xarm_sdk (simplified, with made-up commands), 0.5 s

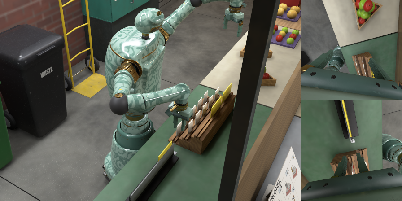R 401 -349 172, 0 -1 -100, -98 17 0, 29. L 494 339 397, 0 0 -100, 78 -62 0, 110. Base. Camera 749 -1607 1297, -30 75 -60, 93 37 0
right.set_servo_cartesian([401.1, -348.8, 172.0, -180.0, -0.4, -100.1])
right.set_gripper_position(228)
left.set_servo_cartesian([493.6, 338.7, 397.5, 179.9, -0.2, 51.4])
left.set_gripper_position(850)
base.move(0.0, 0.0, 0.0)

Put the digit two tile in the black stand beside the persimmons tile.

right.set_servo_cartesian([433.1, -228.8, 176.3, -179.9, 0.0, -100.1])
left.set_servo_cartesian([493.7, 339.1, 397.4, 179.8, -0.1, 51.4])
